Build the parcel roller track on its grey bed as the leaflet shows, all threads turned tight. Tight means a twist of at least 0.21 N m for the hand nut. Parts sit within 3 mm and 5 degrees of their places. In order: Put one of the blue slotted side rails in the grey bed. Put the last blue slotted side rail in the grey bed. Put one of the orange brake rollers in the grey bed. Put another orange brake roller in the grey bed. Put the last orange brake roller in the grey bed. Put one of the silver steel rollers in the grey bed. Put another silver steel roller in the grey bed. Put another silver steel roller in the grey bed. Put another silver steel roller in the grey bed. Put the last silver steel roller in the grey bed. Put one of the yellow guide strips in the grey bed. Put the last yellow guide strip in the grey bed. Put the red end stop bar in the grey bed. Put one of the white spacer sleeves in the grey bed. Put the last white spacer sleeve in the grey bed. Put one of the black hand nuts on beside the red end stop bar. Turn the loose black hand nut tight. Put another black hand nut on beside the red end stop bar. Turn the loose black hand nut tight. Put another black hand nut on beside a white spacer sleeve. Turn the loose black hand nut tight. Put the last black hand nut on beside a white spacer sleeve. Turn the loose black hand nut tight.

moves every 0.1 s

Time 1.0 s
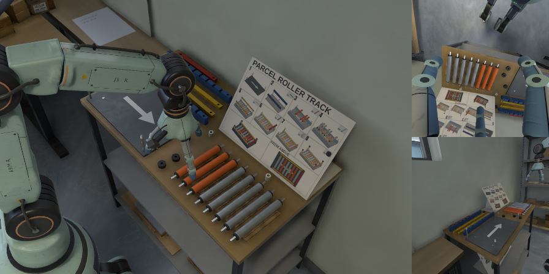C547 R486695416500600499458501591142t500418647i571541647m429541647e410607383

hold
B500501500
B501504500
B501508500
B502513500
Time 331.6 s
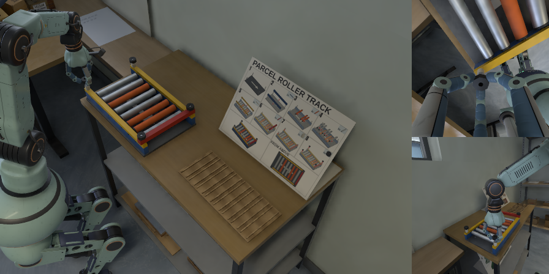C547 R387746549503600500464501407024t500480646i518510646m484510646e372650469

hold
hold
hold
R500501500
R500502499499500499500
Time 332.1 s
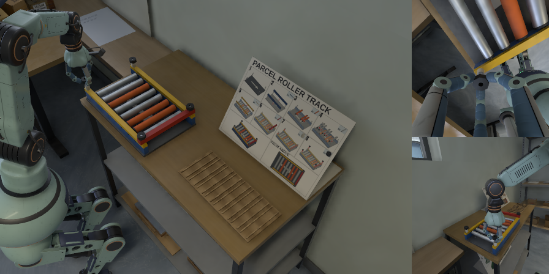C547 R387747549503600500464501407024t500480646i518510646m483510646e372650470

R500502500
R500501501500500500500
R500500501
R499500500
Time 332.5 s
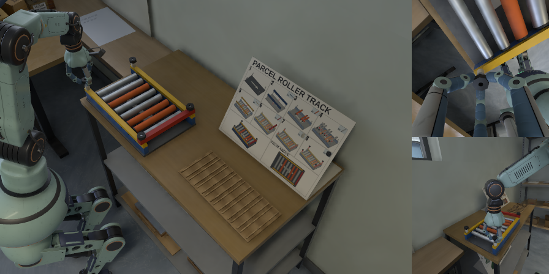C547 R387747549503600500464501407024t500480646i518510646m484510646e372650470

hold
R499500499
R500500499
hold
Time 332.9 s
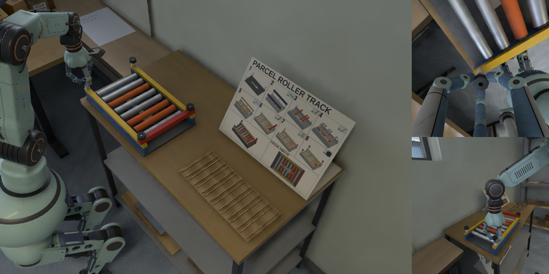C547 R387747548503600500464501407023t500480646i518510646m484510646e372650470

hold
R500500500
Rt501508496i489494495m507496497
hold
hold
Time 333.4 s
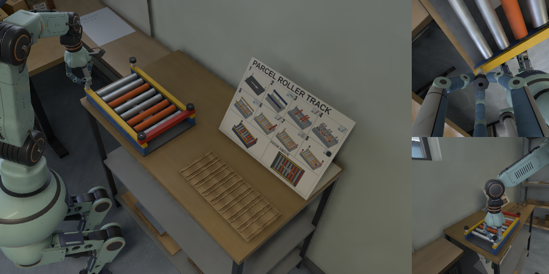C547 R387747549503600500464501407023t500480646i518510646m483510646e372650470

hold
hold
R500501500
R500503500
R500505500
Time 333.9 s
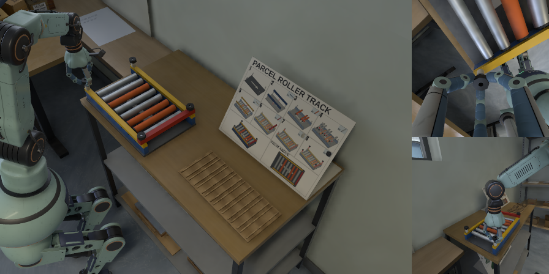C547 R387748549503600500464501407023t500480646i518510646m483510646e372650470

R500505500
R500504500
R499502500
R500500500
hold
R499500500t501508497i488493494
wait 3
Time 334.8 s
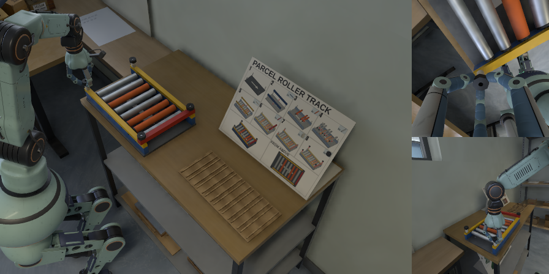C547 R387749549503600500464501407023t500480646i518510646m484509646e372650471

R499500501500525500500
R499501501501550501500t501512494i484491491m512494494
R499501501501560501500t501514493i481490489m514492492
R499500502500560501500t501514493i480490489m514492493
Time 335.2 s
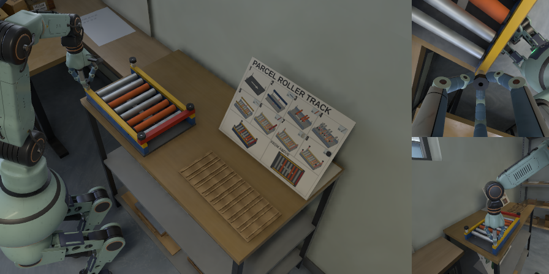C547 R387749549503600500419502442023t500480646i518509646m484509645e373650471

R499500502500560501500t501514493
R499500501500561501500t501514493
R499501501500561500500
R500501501500560500500
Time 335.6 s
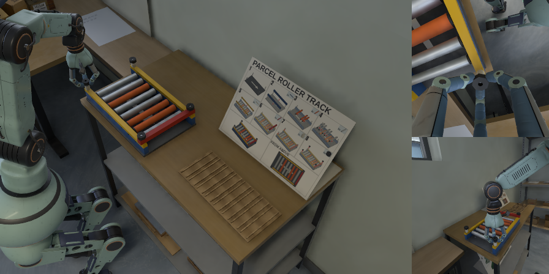C547 R387749549501600498404502527022t500480646i518509646m485509646e373650472

R500500501500561500500
R500500501500561501500
R500501500500561500500
R500501500500560500500
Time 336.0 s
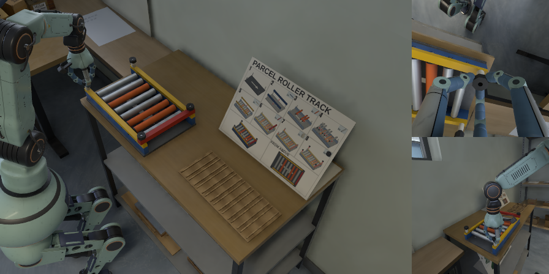C547 R388749549500600498461502592022t500480646i518509645m484508646e373650472

R500500500500560500500
R500500500500561500500
R500501500500561500500
R500501499500560500500
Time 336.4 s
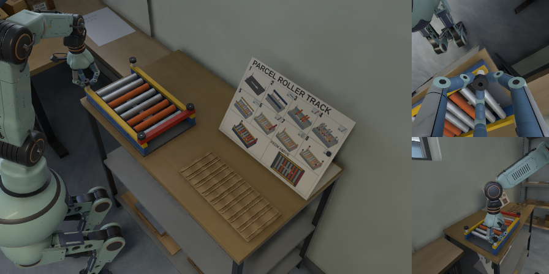C547 R388749548500600499548501587022t500480645i517509645m484508646e373650472

R499501499500560500500
R499501499500559500500
R499501499500560500500
R499501499500560500500
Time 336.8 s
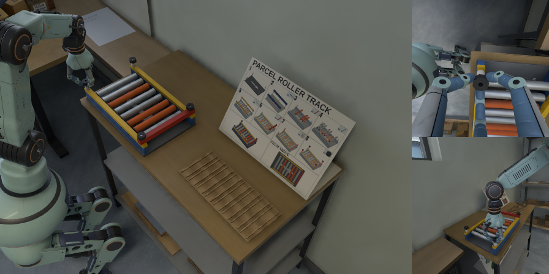C547 R387749548500600500599500517022t500481645i517510645m484509646e372650471

R499501499500560500500
R499501500500560500500t501514494
R498501500500560500500
R498501500500559500500
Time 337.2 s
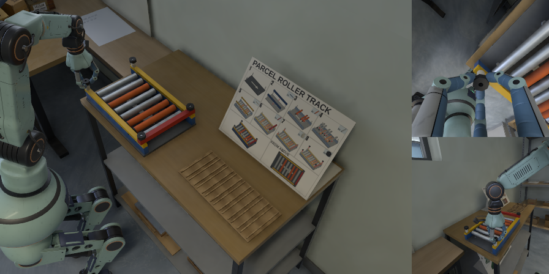C547 R387749548501600500575500433022t500481645i518510646m484509646e372650471

R498501500500558500500
R498501500499553500500
R499501499499533500500t501513494
R499501499500512500500t501513494
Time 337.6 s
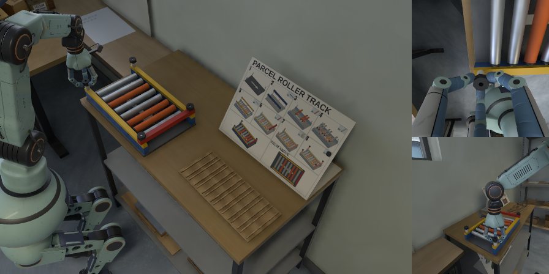C547 R387749548501600500513500401022t500481645i518510646m485509646e372650471

Rt501513494
Rt501513494
R500500500500500500500t501514494m513493493
Rt501513494i480491490
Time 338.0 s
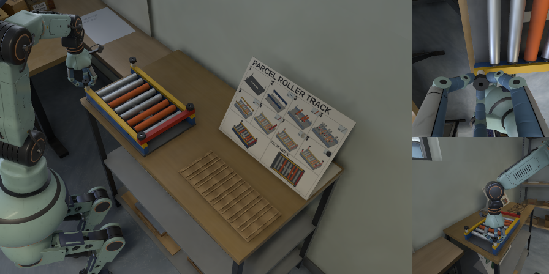C547 R387749548501600500510500401022t500481646i518510646m485509646e372650471

Rt501513494
Rt501513494m513492493
R500500500t501513494i480490489
Rt501513494
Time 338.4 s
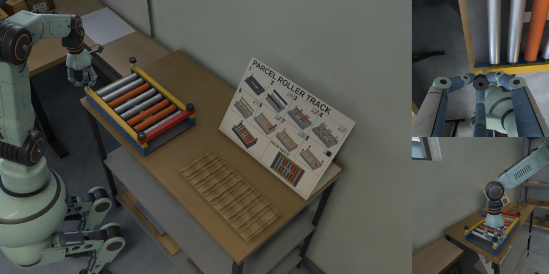C547 R387749548501600500511500401022t500481646i518510646m484509646e372650471

Rt501513494i479489488m513493493
Rt501513494
Rt501513494i480490489
R499500500500499500500t501506497i490495495m506497497
R499501499500496500500t500499500i501500500m500500501
R499501499500480500500t500497500i502501500m498501500
R499501499500458500500t500496500i503502500m497502500
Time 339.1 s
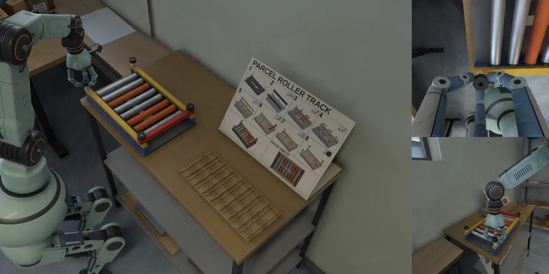C547 R387749548501600500524500403026t500479646i519511646m483509646e372650471

R501501499500445500500t500494500i505503500m493505500
R502500499500441500500i505502500
R501500500500440500500t500497501
R501500500500440500500i501500500m498501500
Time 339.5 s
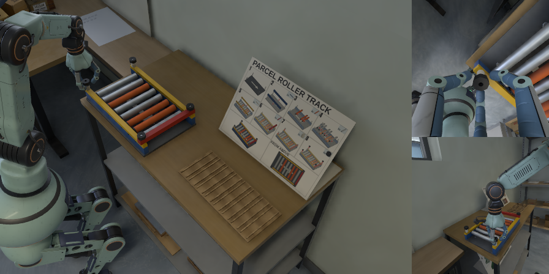C547 R387750548501600500589499455039t500473646i525514646m476514646e372650470

R501500501500440500500
R501499501500441500500t500499500
R501499501500441500500
R501500501500441500500i500500501
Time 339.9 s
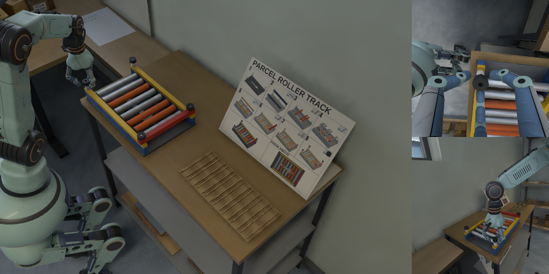C547 R388749548500600500591500541040t500472647i525514646m476514646e372650471

R500500501500440500500
R500500501500440500500
R500500501500440500500
R500500502500440500500
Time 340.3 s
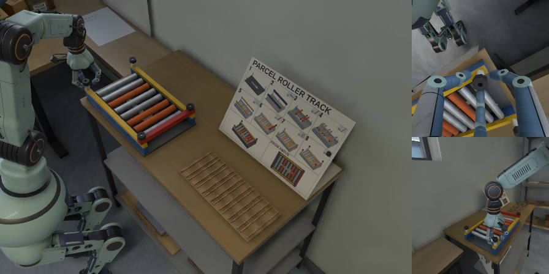C547 R388749549500600500525500597040t500472647i525514647m476514646e373650472

R499500502500440500500
R499500501500441500500
R499500500500441500500
R499500500500440500500
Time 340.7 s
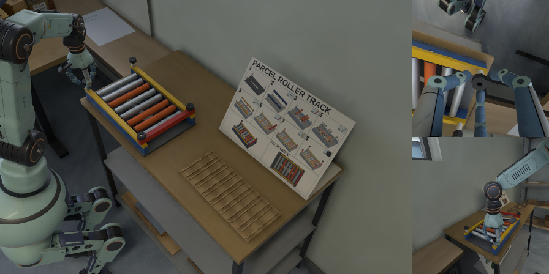C547 R387749549500600499440501580040t500472647i525514647m476514646e373650472

R498500501500440500500
R498500501500440500500
R499500500500441499500
R499500499500441499500
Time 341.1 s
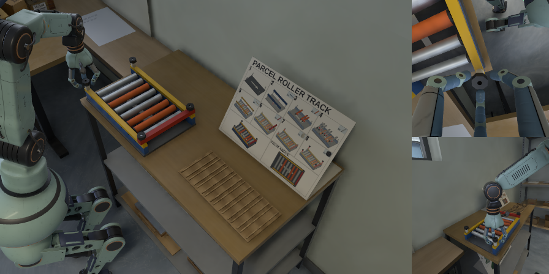C547 R387749549501600499400501503040t500472647i525514647m476514646e373650472

R499500498500440500500
R499500498500440500500
R500499499500442500500
R500499499500447500500
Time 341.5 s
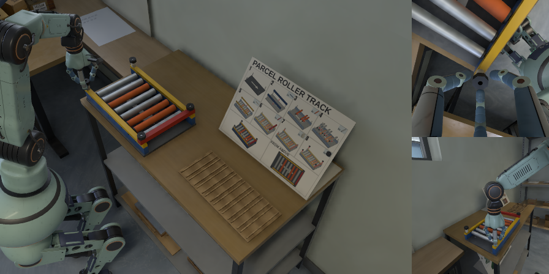C547 R386749549502600499435501424040t500472647i525514647m476514646e373650471

R500500499500461500500
R500500499500482500500
R500500500
hold
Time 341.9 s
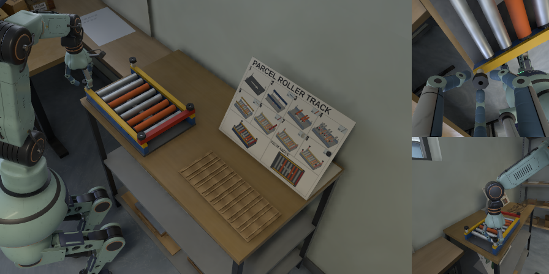C547 R386749548502600500465500406040t500472647i525514647m476514646e372650471

Rt500501500i498499500m501500500
R500500500500502500500t500512500i489494500m510494500
R500500500500504500500
R500500500500519500500t500503500i497498499m502498500
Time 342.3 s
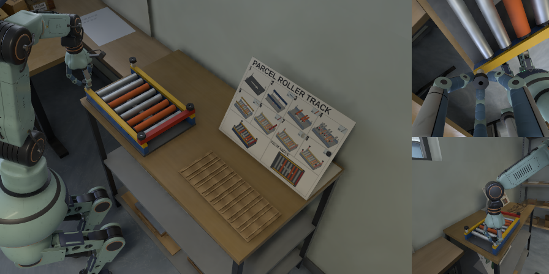C547 R387749549502600500459500409025t500479648i519511648m483510647e372650471

R500500501500541500500t500503497i492495495m504497497
R500501501500555500500t500509494i485492491m510494493
R500500501500559500500t500514493i480490489m516491491
R500500501500560500500m514493493
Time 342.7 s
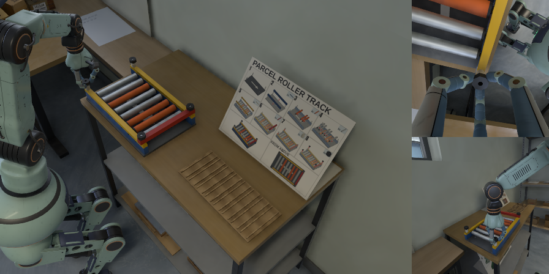C547 R387749549502600499406501466022t500479646i518510646m485507644e373650472

R501499501500560500500m513494493
R501499501500560500500
R501499500500560500500
R501499500500560500500
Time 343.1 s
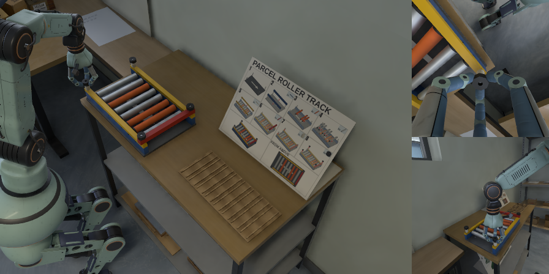C547 R387749549501600499415502553022t500479646i518510646m485507644e373650472

R501499500500559500500
R500499499500559500500
R500499499500559500500
R500499499500560500500
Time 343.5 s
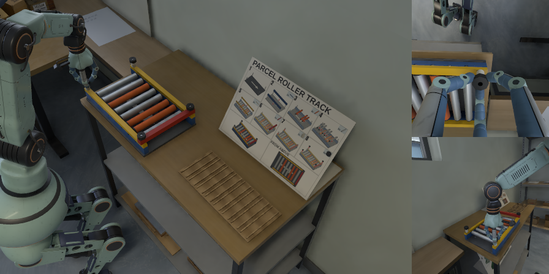C547 R388750549500600499488501599022t500480646i518510646m485507644e373650472

R500499499500560500500
R499499499500560500500
R499499499500559500500
R499499499500560500500
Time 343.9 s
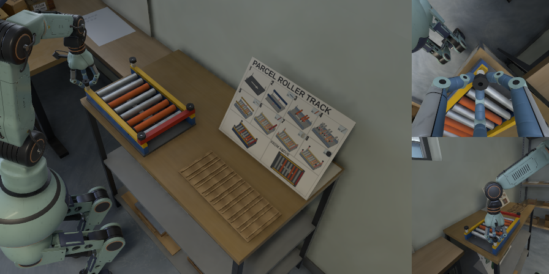C547 R388750548500600499570501572022t500480646i517510646m484508644e373650472

R499499499500560500500
R499499500500560500500
R499499500500560500500
R498499500500560500500
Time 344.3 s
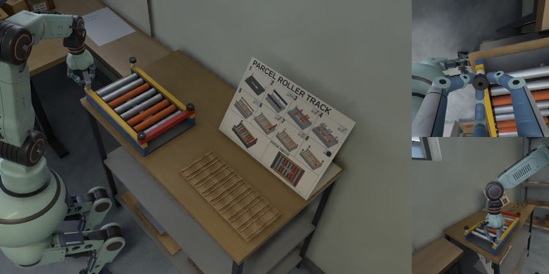C547 R387750548500600500599500489022t500480645i517511646m484508645e373650471

R498499500500560500500
R499499500500560499500
R499499501500560499500
R499499501500558500500
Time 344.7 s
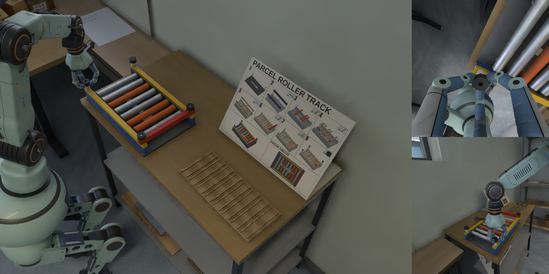C547 R387750548501600500554499416022t500480645i518511646m484508645e372650471

R499499501500556500500i483489490m514494492
R499499501500541500500
R499499500500518500500
Rt500510495i485491492m511495494
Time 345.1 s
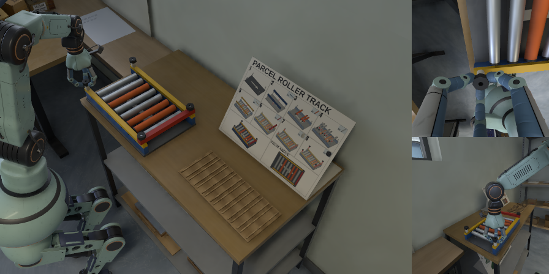C547 R387750548501600500509500400022t500480645i519510646m485508644e372650471

Rt500507497i487493494m508496497
hold
R500499500m508496496
hold
R500499500
R500498500
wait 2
R500499500500498500500t500506498i491495496m506497497
R500499500500492500500t500502499i497498499m502499499
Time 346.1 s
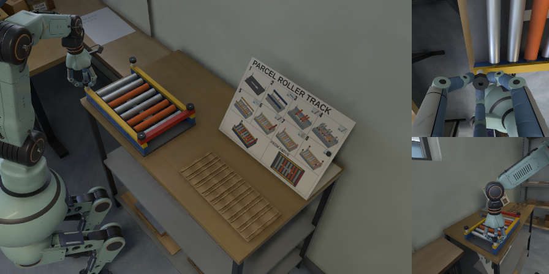C547 R387750548501600500511499401023t500480646i519511646m485509645e372650471

R500498499500472500500t500499500i501501500m499501500
R501499499500452500500t500497500i503501500m498502500
R501499499501442500500t500495500i505502500m496503500
R502500500501441500500t500494500i505502500m494504501
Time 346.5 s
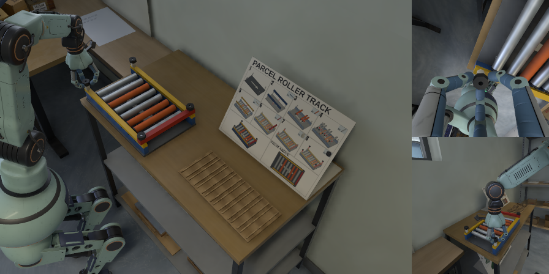C547 R387749548501600500566500425030t500476646i522513647m482510645e372650470

R501500500500441500500
R501500500500440500500m496502501
R501500500500440500500i500500499
R501500501500441500500i499500500m499501501
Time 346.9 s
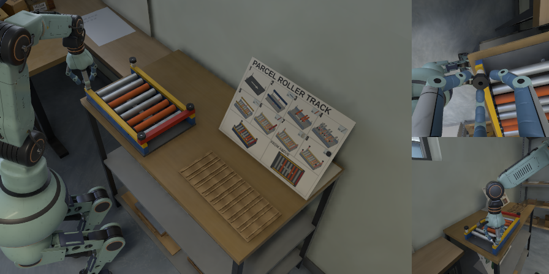C547 R388749548500600500600500504039t500472646i525514647m477513646e372650470

R501500501500440500500
R501500501500440500500m499501500
R500500501500440500500t500500501
R500500501500441500500
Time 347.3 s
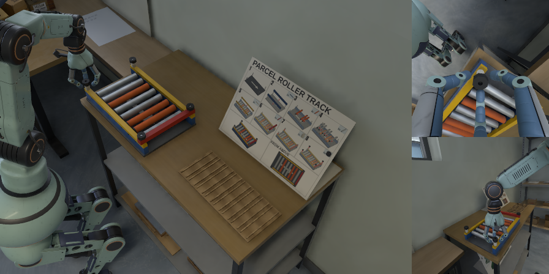C547 R388749548500600500558500581040t500472646i524514647m476514646e373650471

R500500501500441500500
R499500501500440500500
R499500502500440500500
R499500501500440500500
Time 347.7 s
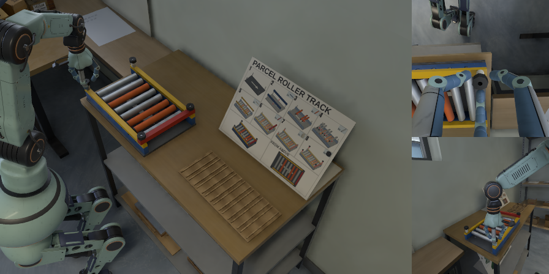C547 R388749549500600499474501596040t500472647i524514647m476514646e373650472

R499501501500440500500
R498501501500441500500
R498500500500441500500
R499500500500440500500
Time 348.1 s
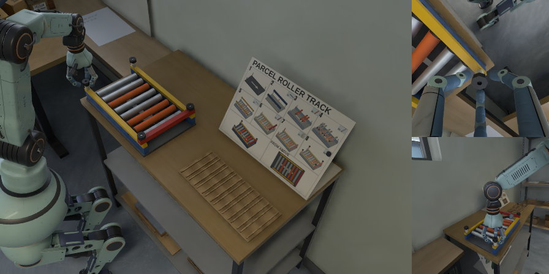C547 R387749549500600499408501539040t500472647i524514647m476514646e373650472

R499500499500440500500
R499500499500441500500
R499499499500441500500
R500500499501442500500
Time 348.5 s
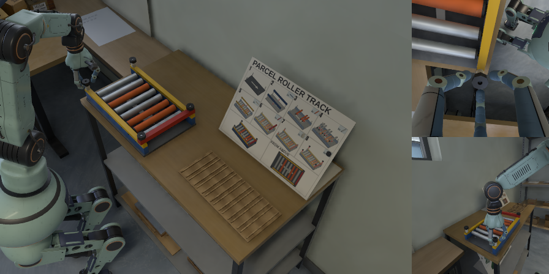C547 R387749549501600498412500453040t500472647i524514647m476514646e373650472

R500500499501443500500
R500500498500449500500
R500500499500469500500
R500500500500489500500
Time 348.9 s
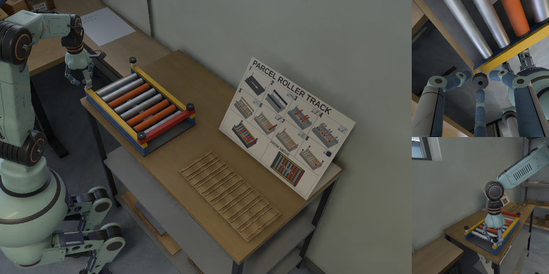C547 R387749548501600499462500407040t500472647i524514647m476514646e372650471

hold
hold
hold
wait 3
R500501500500502500500t500513500i490494500m510494501
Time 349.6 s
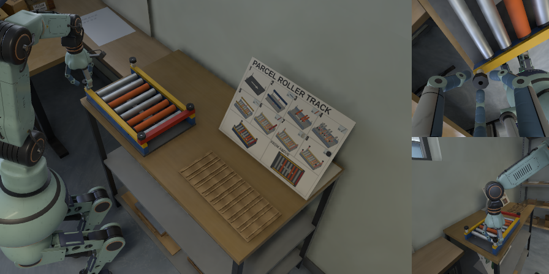C547 R387749548501600499464500407040t500472647i524514647m476514646e372650471

R500501500500508500500
R500500501500528500500t500507500i495497500m509495500
R500500501500548500500t500504499i497498499m502499499
R500501501500558500500t500509496i489494495m507496496
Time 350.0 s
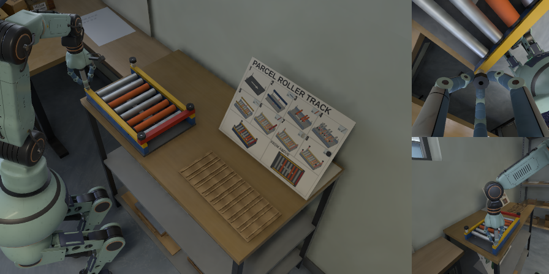C547 R387749549501600499430501429025t500479648i520511648m484509647e373650472

R500501501500559500500t500515493i482490490m513492492
R500500500500559500500t500517491i479488488m516491490
R500500500500559500500t500518491i478488487m516491490
R501500500500560500500
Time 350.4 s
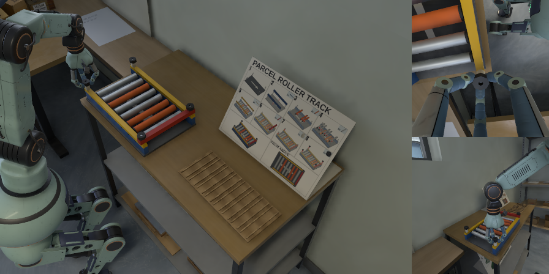C547 R387750549502600499400502509022t500480647i518510647m485508646e373650472

R501499500500560501500i479488488
R500499499500559501500
R500499499500559500500
R500499499500560500500
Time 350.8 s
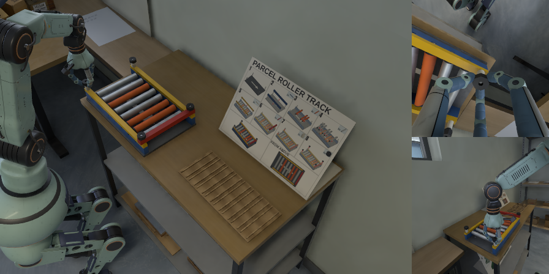C547 R388750549501600499445501584022t500481647i518511647m485508646e373650472

R500499499500560500500
R499499499500559501500
R499499500500559501500
R499499500500559500500
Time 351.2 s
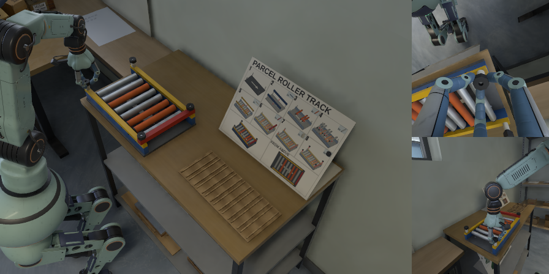C547 R388750548500600499531501595022t500481647i518511647m485508646e373650472

R499499500500560500500i480486488
R499499500500561500500
R499499500500560500500
R499499500500560500500
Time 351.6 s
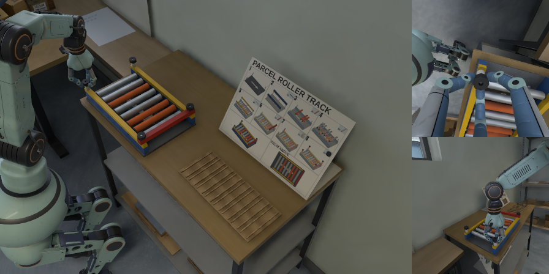C547 R388750548500600499594500535022t500481647i518511647m485508646e373650471

R499499500500560500500
R499499501500560499500
R499499501500559499500
R499499501500560500500i480486488m517492491
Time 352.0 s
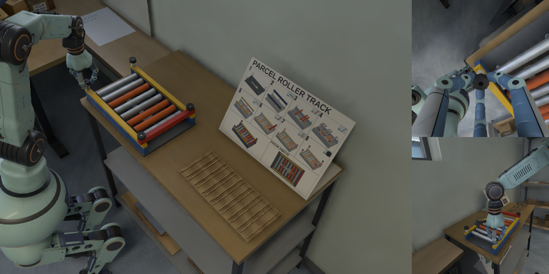C547 R387750548501600500586499448022t500481647i518511647m485509646e372650471

R499499501500559500500
R499499501500557500500
R500499501500551499500
R500499500500531499500
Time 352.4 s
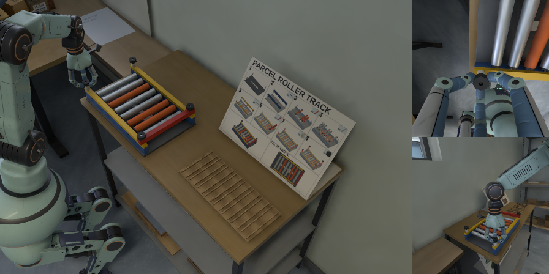C547 R387750548501600500519500402022t500481647i518511647m485509646e372650471

R500499500500511500500
Rt500516493i482487490m513493494
Rt500513494i485489492m510495496
hold
Ri484488491
hold
R501499499
hold
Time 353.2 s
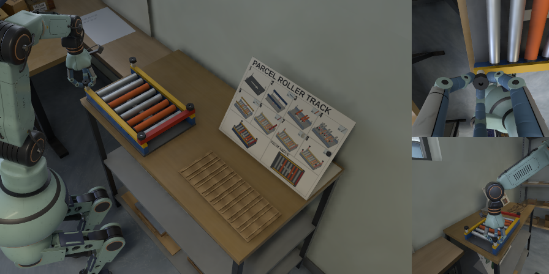C547 R387750548501600500509500400023t500481647i518511647m485509646e372650471

Rt500514493i483488490m511494494
Rt501516492i481487489m513493493
Rt501518492i480486488m515492492
R500499499500499500500t500509497i489493495m508496497
R501499499500497500500t500499500i500500501m500500501
R501499499500483500500t500498500i502501500m498501500
R501499499500461500500t500496500i504502500m497503500
